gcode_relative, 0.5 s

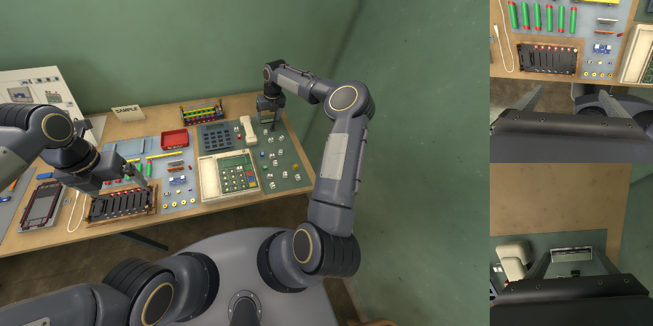R 624 -244 19, 0 0 -100, 3 -100 0, 84. L 301 265 178, 0 0 -100, 0 -100 0, 110. Base. Head -12 57. Camera 41 -14 606, 53 -11 -84, -20 -98 0

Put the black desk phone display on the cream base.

T1 G91 G1 X-0.1 Y0.7 Z-0.4 A0.0 B0.0 C0.0 S72.1
